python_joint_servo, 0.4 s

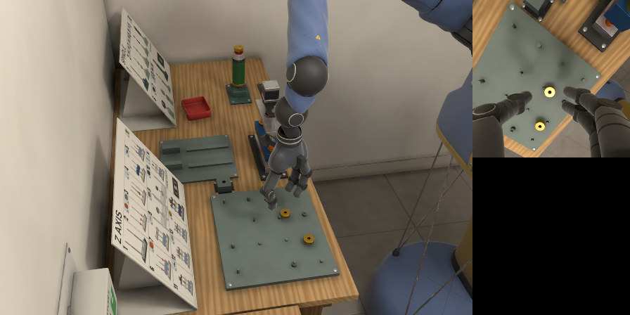R joints 119 12 -122 109 -57 19 -29, 685 42 77, -1 0 -100, -84 -55 1, 56, tips 0 -47 177, 15 31 178, -15 31 178. Torso joints 555. Base. Camera 961 933 976, -12 -76 -64, -99 16 0
arm.servo_j([2.074, 0.215, -2.132, 1.898, -1.000, 0.335, -0.510])
arm.gripper.move(0.056)
arm.move_thumb(0.000, -0.047, 0.177)
arm.move_index(0.015, 0.031, 0.178)
arm.move_middle(-0.015, 0.031, 0.178)
torso.move(0.555)
base.move(0.000, 0.000, 0.000)

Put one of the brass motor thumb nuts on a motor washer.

arm.servo_j([2.059, 0.200, -2.132, 1.888, -0.990, 0.322, -0.532])
arm.gripper.move(0.040)
arm.move_thumb(0.000, -0.039, 0.177)
arm.move_index(0.015, 0.027, 0.178)
arm.move_middle(-0.015, 0.027, 0.178)
